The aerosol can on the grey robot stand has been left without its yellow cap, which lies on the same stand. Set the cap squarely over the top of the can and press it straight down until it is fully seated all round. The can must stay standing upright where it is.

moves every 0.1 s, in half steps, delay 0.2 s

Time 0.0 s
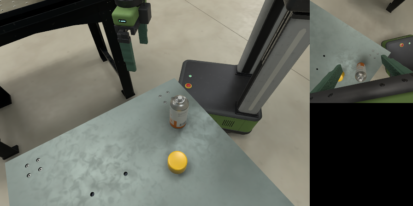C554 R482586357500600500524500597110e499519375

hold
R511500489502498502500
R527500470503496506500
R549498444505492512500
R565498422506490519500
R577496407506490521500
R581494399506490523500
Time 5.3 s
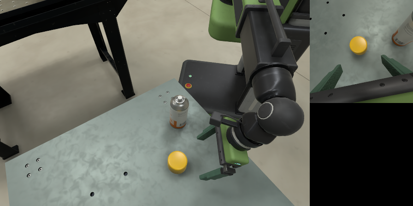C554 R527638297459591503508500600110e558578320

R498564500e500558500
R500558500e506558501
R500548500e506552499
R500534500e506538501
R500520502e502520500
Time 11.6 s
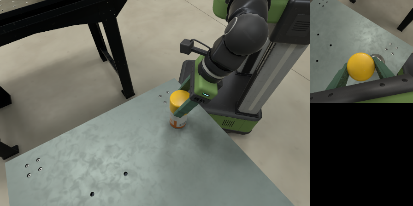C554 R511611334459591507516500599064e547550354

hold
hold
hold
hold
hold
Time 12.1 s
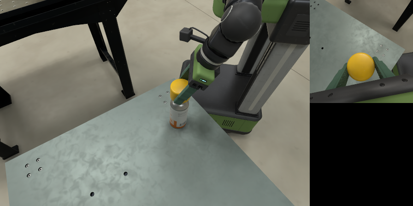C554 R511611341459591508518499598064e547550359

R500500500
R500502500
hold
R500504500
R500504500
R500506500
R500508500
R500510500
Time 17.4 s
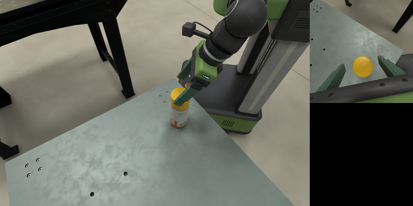C554 R512605341457590508518499598092e549545359

R500452500e492446501
R500470500e494466501
hold
hold
hold
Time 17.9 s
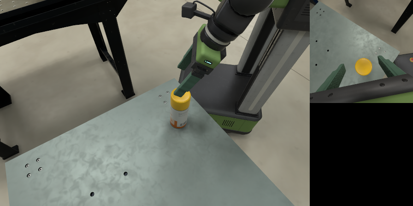C554 R512596341459591508518500598092e548535359

hold
hold
hold
hold
hold
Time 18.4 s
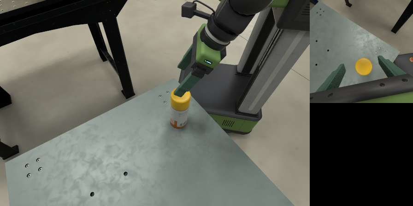C554 R512596340459591508518499598092e548536359

hold
hold
hold
hold
hold
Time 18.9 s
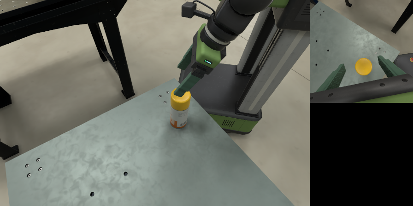C554 R512596340459591508518499598092e548536359

done
